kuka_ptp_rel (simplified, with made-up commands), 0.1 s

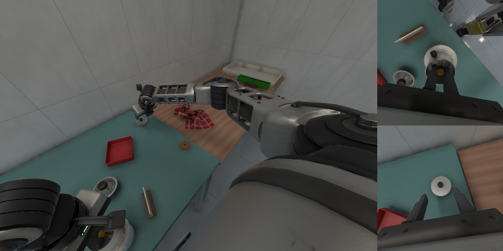R joints 72 31 -85 66 -123 48 36, 667 -191 85, 59 9 -80, 15 -99 0, 58. L joints 105 27 -116 136 -95 68 -32, 257 84 126, 0 1 -100, -65 76 0, 14. Torso joints 484. Base. Camera 102 -52 511, 56 -45 -70, -63 -78 0

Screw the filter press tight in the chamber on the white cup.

R: PTP_REL {A1 0.02, A2 0.02, A3 0.01, A4 0.06, A5 0.00, A6 0.04, A7 0.02}
L: PTP_REL {A1 0.69, A2 -0.48, A3 -0.54, A4 0.04, A5 0.21, A6 -0.50, A7 -8.97}
L: GRIP(7.5)
